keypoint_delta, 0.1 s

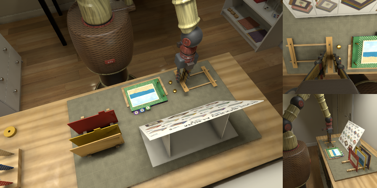R 179 756 548, 1 100 0, -95 1 -32, 21. Base. Camera 831, -3 85 52, 100 4 0

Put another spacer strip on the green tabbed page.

R446501484479500493519499507 B500500500
